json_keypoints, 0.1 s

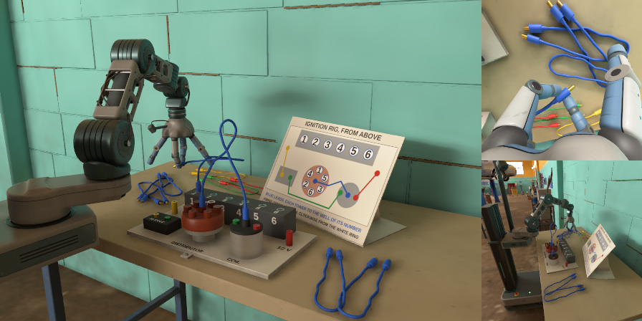R 612 126 92, 1 0 -100, 84 55 1, 11, tips 0 -14 156, 108 0 151, 0 17 157, -108 0 151. Base. Camera -398 -1075 529, 71 65 -27, 67 -74 -2
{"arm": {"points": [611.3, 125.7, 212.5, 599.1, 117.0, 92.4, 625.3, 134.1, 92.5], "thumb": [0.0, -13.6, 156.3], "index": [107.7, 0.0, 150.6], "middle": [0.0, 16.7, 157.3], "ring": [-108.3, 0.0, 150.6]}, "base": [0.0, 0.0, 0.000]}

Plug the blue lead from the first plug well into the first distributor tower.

{"arm": {"points": [564.4, 85.3, 220.5, 559.1, 77.1, 100.5, 573.0, 92.1, 100.6], "thumb": [0.0, -5.7, 152.4], "index": [101.2, 0.0, 154.1], "middle": [0.0, 3.1, 150.0], "ring": [-106.3, 0.0, 151.1]}}
